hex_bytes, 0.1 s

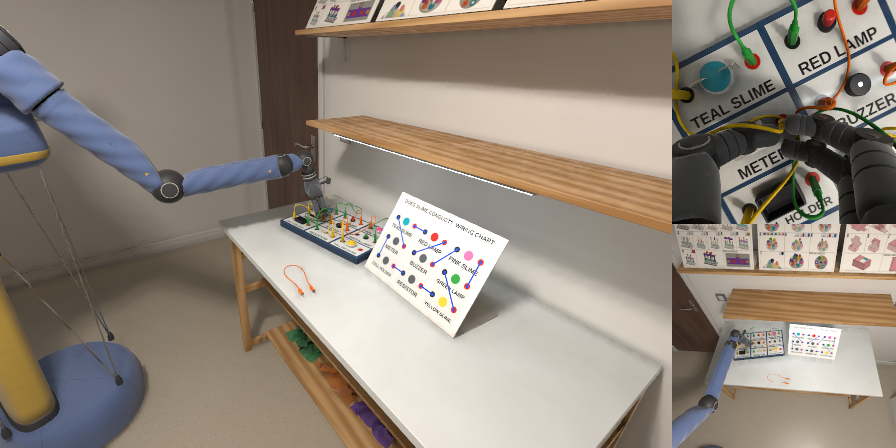R -57 636 1451, 26 96 7, 25 0 -97, 1, tips 0 -15 159, 15 9 156, -15 7 158. Base. Camera 691, 1 42 91, 100 -1 0

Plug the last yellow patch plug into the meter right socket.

8058017F7800800800E108007EF80A80081780B80081C80F800800800
